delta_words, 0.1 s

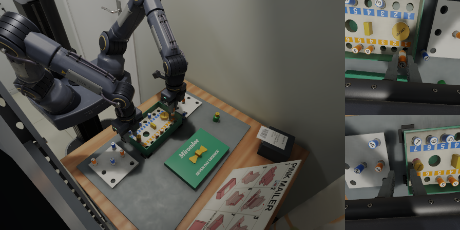R -143 685 493, 1 100 0, 63 -1 77, 28. L 24 663 631, 0 100 0, 64 0 77, 15. Base. Camera 784, 2 75 67, 100 -3 0

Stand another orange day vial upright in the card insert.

R left 28 down 5 near 32 tipaway 0 L left 6 down 20 near 22 tipaway 0 close 3 B500500500
